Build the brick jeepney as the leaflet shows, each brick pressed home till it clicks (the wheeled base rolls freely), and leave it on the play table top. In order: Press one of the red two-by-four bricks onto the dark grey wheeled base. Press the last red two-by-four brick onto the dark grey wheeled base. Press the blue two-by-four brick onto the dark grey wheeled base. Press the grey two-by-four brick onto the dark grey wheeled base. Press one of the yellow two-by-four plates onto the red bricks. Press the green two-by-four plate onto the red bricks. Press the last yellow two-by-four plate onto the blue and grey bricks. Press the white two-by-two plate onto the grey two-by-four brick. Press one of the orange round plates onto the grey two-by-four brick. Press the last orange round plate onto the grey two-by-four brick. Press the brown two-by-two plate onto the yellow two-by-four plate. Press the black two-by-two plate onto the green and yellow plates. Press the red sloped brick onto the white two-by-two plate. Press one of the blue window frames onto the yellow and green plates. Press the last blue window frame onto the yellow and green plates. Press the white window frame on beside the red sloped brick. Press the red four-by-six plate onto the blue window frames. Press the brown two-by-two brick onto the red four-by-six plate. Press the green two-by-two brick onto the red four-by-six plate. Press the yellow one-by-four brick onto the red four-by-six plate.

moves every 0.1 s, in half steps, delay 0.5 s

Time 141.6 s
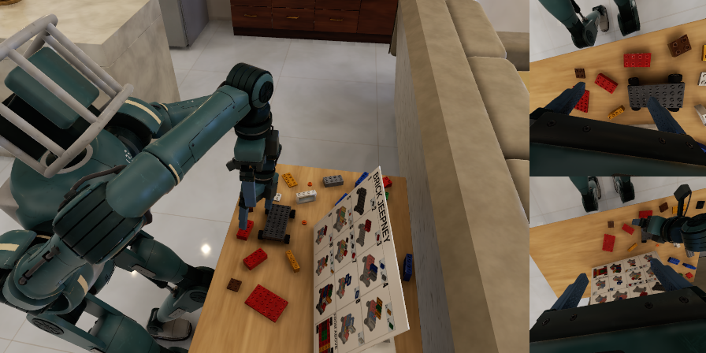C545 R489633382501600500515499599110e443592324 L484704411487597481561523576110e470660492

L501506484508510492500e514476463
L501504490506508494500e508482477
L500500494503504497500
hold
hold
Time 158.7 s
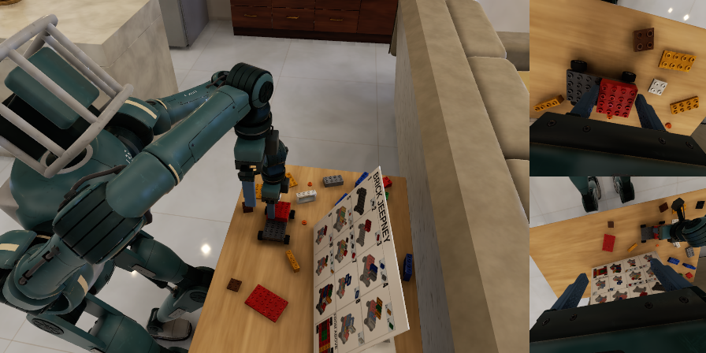C545 R489633382501600501515499599110e443592324 L497718436500600499522501597064e462652503

hold
hold
B500502497
B500506490
B501512479
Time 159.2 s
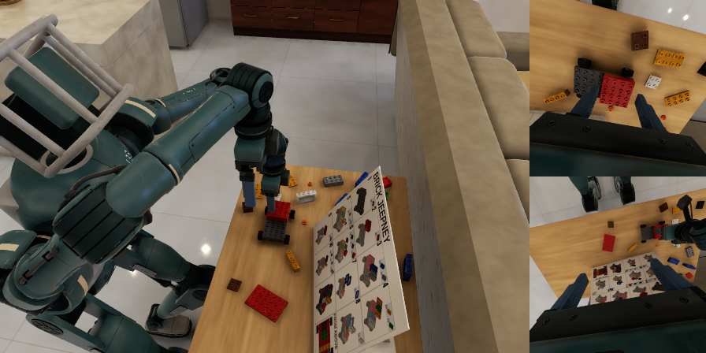C545 R489633382501600501515499599110e443592324 L497711436500600499522501597064e462650503

B501519468
B502525459
B502529451
B503532446
B503534443
B503534443
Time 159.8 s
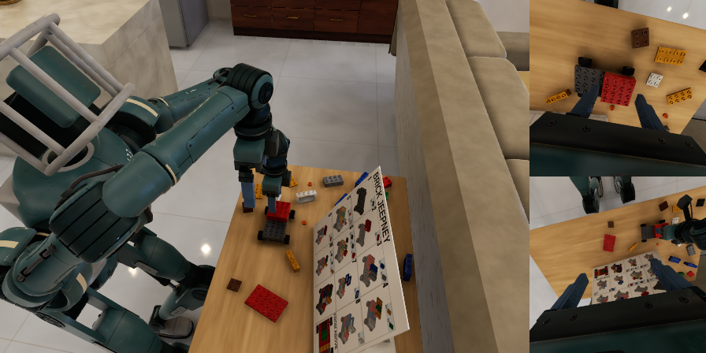C545 R489633381501600501519499598110e440592326 L499711435500600499527501596064e469650503

B503533444
B502530448
B502526454
B502522462
B501517472
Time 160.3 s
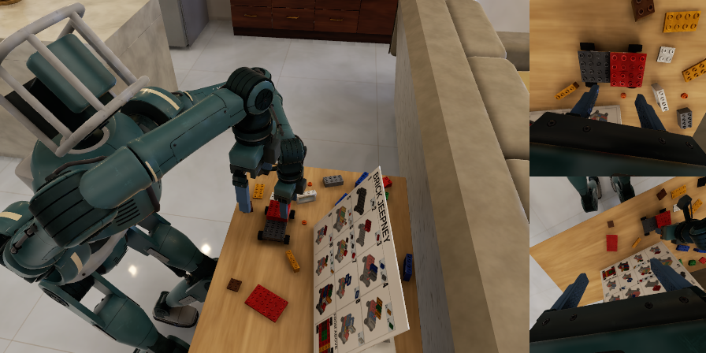C545 R490633377501600501538499592110e430592333 L510711428500600499545501589064e495650501

B500511482
B500504492
hold
hold
hold
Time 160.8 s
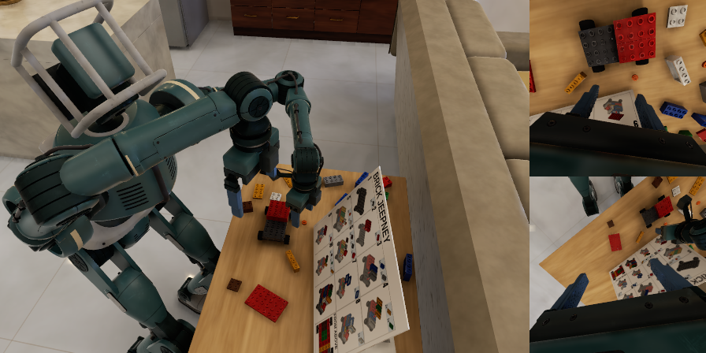C545 R489633374501600500554499584110e423592340 L518711420500600499560501580064e515650495

hold
hold
L499490518
L496480544
L494480574
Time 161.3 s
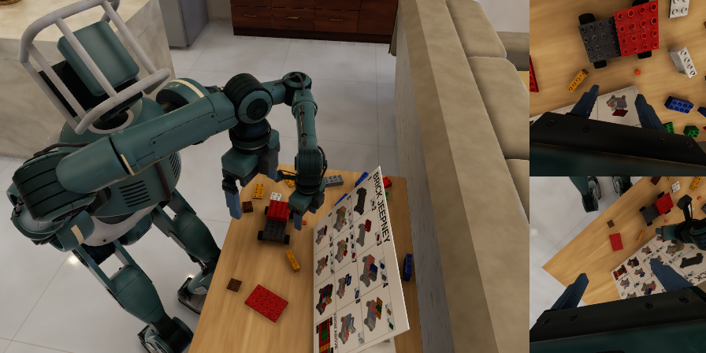C545 R489633373501600500556499583110e422592341 L519711419500600499562501579064e516650494

L496488595500502500500
L509496605
L526504599500502500500
L555514581
L578524558501502501500
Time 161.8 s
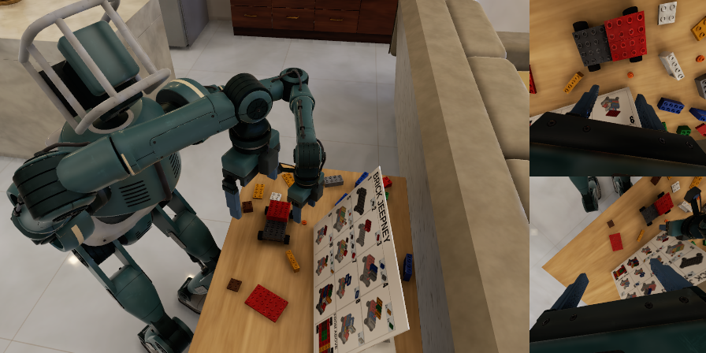C545 R489633373501600500556499583110e422592341 L518708428500600499562501579064e512649503

L593532528503504500500
L599536506
L593538489e538508450
L583542481e537506449
L559540483499502499500
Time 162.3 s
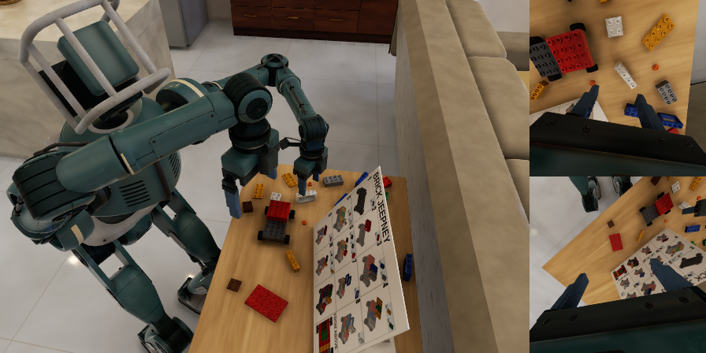C545 R489633373501600500556499583110e422592341 L529710451500600499563501577064e500649521

L533530490
L514516494
L504506499
hold
hold
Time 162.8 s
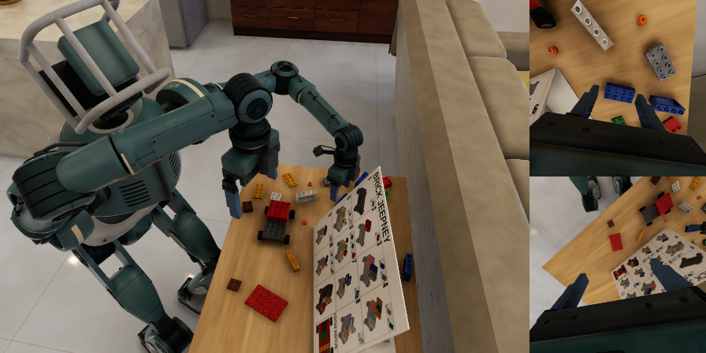C545 R489633373501600500556499583110e422592341 L552721450500600499565501576064e508651510

hold
L501510499500500500497
L501518499
L501518499
L500512500
hold
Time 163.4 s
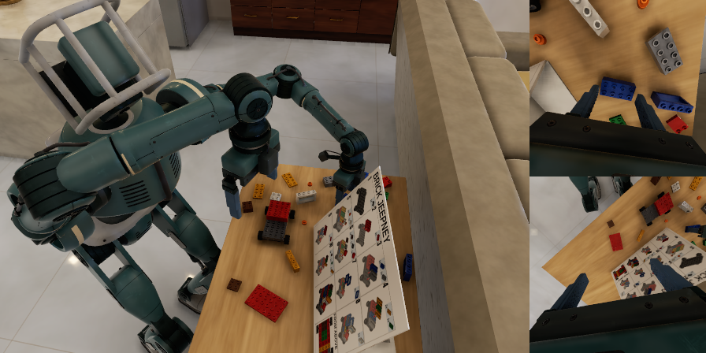C545 R489633373501600500556499583110e422592341 L553723450500600499565500576064e509652509

hold
L500500500500500500460
L500500500500500500460
L500500500500500500460
L500500500500500500490
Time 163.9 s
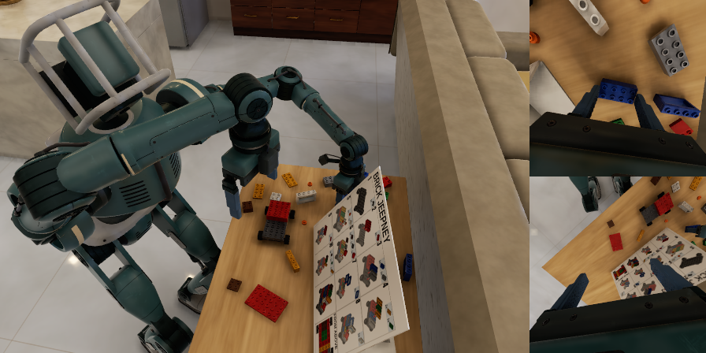C545 R489633373501600500556499583110e422592341 L554727450500600499565500576061e509653508

L500500500500500500490
L500500500500500500490
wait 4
L494482500500504500500
L486462500500510500500
L466448503500520500500
L446442506500530500500
L432444506500536500500
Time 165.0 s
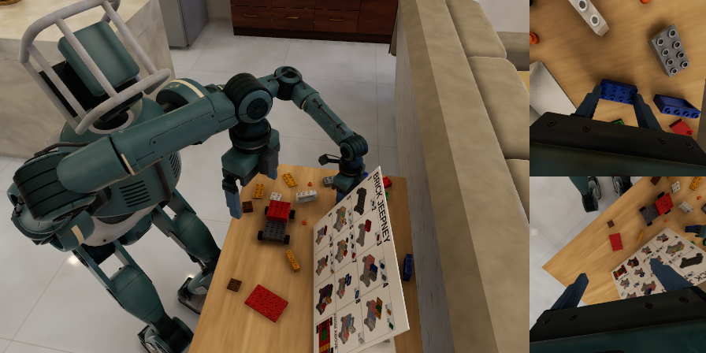C545 R489633373501600500556499583110e422592341 L554727450500600499565500576056e509653508

L424452503501536501500
L417460496501536501500
L415468489500538500500
L415474477500538500500
L417480468500538503500
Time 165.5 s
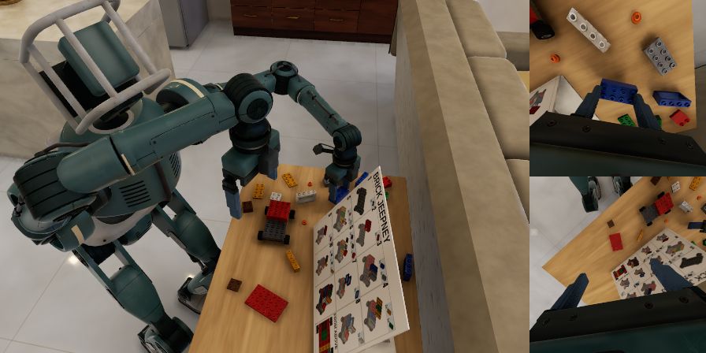C545 R489633373501600500556499583110e422592341 L545715450501600499578500563056e505650515

L421486455500538503500
L426494446501536501500e531494463
L432504438500536500500e541494445
L438512432499538501500e542500435
L449522438499538501500
